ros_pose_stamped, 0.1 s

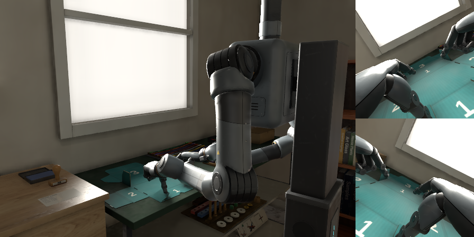R 464 -61 854, 43 21 -88, 90 -6 43, 70, tips 24 -14 122, 29 101 125, 6 44 75, -13 40 67. L 479 78 851, 37 -29 -88, -89 16 -42, 77, tips 23 18 119, 29 -105 124, 6 -44 75, -13 -40 67. Base. Camera -290 869 1296, 63 -76 -16, -77 -63 0
right_pose: {position: {x: 0.4635, y: -0.0613, z: 0.8537}, orientation: {x: 0.688, y: 0.683, z: 0.234, w: 0.078}}
right_gripper: {position: 0.0703}
right_thumb: {thumb_x: 0.0241, thumb_y: -0.0145, thumb_z: 0.1216}
right_index: {index_x: 0.0286, index_y: 0.1011, index_z: 0.1251}
right_middle: {middle_x: 0.0056, middle_y: 0.0435, middle_z: 0.0748}
right_ring: {ring_x: -0.0131, ring_y: 0.0404, ring_z: 0.0668}
left_pose: {position: {x: 0.4795, y: 0.0782, z: 0.8510}, orientation: {x: -0.605, y: 0.759, z: -0.234, w: 0.054}}
left_gripper: {position: 0.0766}
left_thumb: {thumb_x: 0.0230, thumb_y: 0.0184, thumb_z: 0.1191}
left_index: {index_x: 0.0290, index_y: -0.1055, index_z: 0.1237}
left_middle: {middle_x: 0.0056, middle_y: -0.0440, middle_z: 0.0746}
left_ring: {ring_x: -0.0131, ring_y: -0.0402, ring_z: 0.0667}
base: {forward: 0.0000, left: 0.0000, turn_left: 0.000}

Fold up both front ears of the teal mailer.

right_pose: {position: {x: 0.4639, y: -0.0547, z: 0.8445}, orientation: {x: 0.677, y: 0.697, z: 0.220, w: 0.090}}
right_gripper: {position: 0.0709}
right_thumb: {thumb_x: 0.0191, thumb_y: -0.0145, thumb_z: 0.1216}
right_index: {index_x: 0.0291, index_y: 0.1048, index_z: 0.1235}
right_middle: {middle_x: 0.0056, middle_y: 0.0435, middle_z: 0.0747}
right_ring: {ring_x: -0.0128, ring_y: 0.0403, ring_z: 0.0670}
left_pose: {position: {x: 0.4782, y: 0.0718, z: 0.8408}, orientation: {x: -0.595, y: 0.769, z: -0.222, w: 0.069}}
left_gripper: {position: 0.0760}
left_thumb: {thumb_x: 0.0196, thumb_y: 0.0178, thumb_z: 0.1189}
left_index: {index_x: 0.0292, index_y: -0.1054, index_z: 0.1239}
left_middle: {middle_x: 0.0056, middle_y: -0.0444, middle_z: 0.0747}
left_ring: {ring_x: -0.0129, ring_y: -0.0402, ring_z: 0.0667}
